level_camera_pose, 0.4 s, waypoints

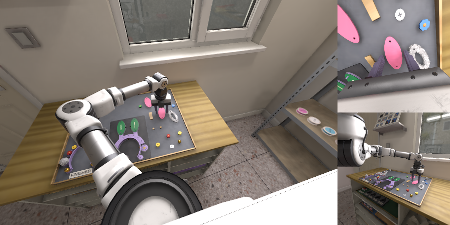R -45 568 505, 0 100 0, 100 0 8, 54. Base. Camera 599, 0 75 66, 100 0 0
R489642376500600500600500508054 B500500500

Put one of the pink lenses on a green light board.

R489643376500600500600500508035
